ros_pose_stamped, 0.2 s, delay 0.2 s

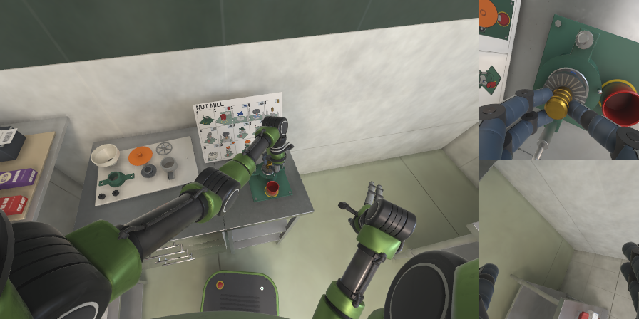R 388 -391 247, 69 -38 -62, 55 -30 78, 126, tips 0 -75 146, 12 74 147, -12 74 147. L 609 -94 119, 21 12 -97, -84 -48 -24, 12, tips 0 16 144, 12 -15 146, -12 -11 146. Base. Camera 104 5 918, 54 4 -84, 7 -100 0
right_pose: {position: {x: 0.3877, y: -0.3909, z: 0.2467}, orientation: {x: 0.775, y: 0.459, z: 0.221, w: 0.374}}
right_gripper: {position: 0.1261}
right_thumb: {thumb_x: 0.0000, thumb_y: -0.0749, thumb_z: 0.1456}
right_index: {index_x: 0.0115, index_y: 0.0737, index_z: 0.1467}
right_middle: {middle_x: -0.0115, middle_y: 0.0737, middle_z: 0.1467}
left_pose: {position: {x: 0.6086, y: -0.0940, z: 0.1185}, orientation: {x: -0.857, y: 0.500, z: -0.062, w: 0.106}}
left_gripper: {position: 0.0118}
left_thumb: {thumb_x: 0.0000, thumb_y: 0.0159, thumb_z: 0.1439}
left_index: {index_x: 0.0115, index_y: -0.0153, index_z: 0.1461}
left_middle: {middle_x: -0.0115, middle_y: -0.0107, middle_z: 0.1461}
base: {forward: 0.0000, left: 0.0000, turn_left: 0.000}

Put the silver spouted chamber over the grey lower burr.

right_pose: {position: {x: 0.3879, y: -0.3916, z: 0.2464}, orientation: {x: 0.775, y: 0.459, z: 0.221, w: 0.374}}
right_thumb: {thumb_x: 0.0000, thumb_y: -0.0748, thumb_z: 0.1456}
right_index: {index_x: 0.0115, index_y: 0.0736, index_z: 0.1468}
right_middle: {middle_x: -0.0115, middle_y: 0.0736, middle_z: 0.1468}
left_pose: {position: {x: 0.6084, y: -0.0947, z: 0.1195}, orientation: {x: -0.587, y: 0.800, z: -0.098, w: 0.073}}
left_gripper: {position: 0.0000}
left_thumb: {thumb_x: 0.0000, thumb_y: -0.0036, thumb_z: 0.1351}
left_index: {index_x: 0.0115, index_y: 0.0046, index_z: 0.1380}
left_middle: {middle_x: -0.0115, middle_y: 0.0061, middle_z: 0.1389}
base: {forward: -0.0002, left: -0.0001, turn_left: 0.000}
